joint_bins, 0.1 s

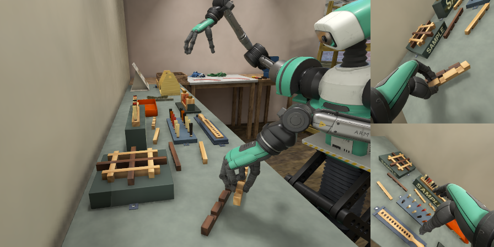R joints 32 106 22 96 106 -95 11, 395 -447 389, 0 0 -100, 100 0 0, 96, tips 15 -12 123, 21 106 124, 4 106 125, -13 107 122, -28 104 102. L joints 90 49 -77 103 79 -60 12, 551 89 70, -3 -2 -100, -72 69 1, 12, tips 15 -33 124, 23 -59 126, 6 -60 125, -10 -42 56, -22 -42 51. Torso joints 201. Base. Camera 858 486 396, -36 -88 -31, -92 38 -1

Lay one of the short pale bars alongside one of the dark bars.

128 128 128 128 128 128 128 255 128 128 128 128 128 128 128 128 128 128 128 128 128 128 128 124 128 130 117 138 129 107 0 128 128 128 128 128 128 128 128 128 128 128 128 128 128 128 128 128 128 128
